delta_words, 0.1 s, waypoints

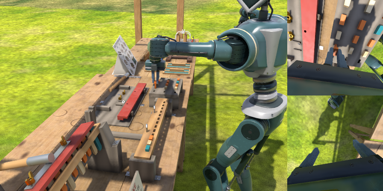R 623 437 1658, 1 100 0, -99 1 -13, 110. L 53 567 1401, 0 100 1, 98 0 -22, 13. Base. Camera 703, -1 43 90, 100 3 0

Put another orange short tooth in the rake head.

R right 0 ccw 1 L up 24 tipaway 0 close 6 B500500500
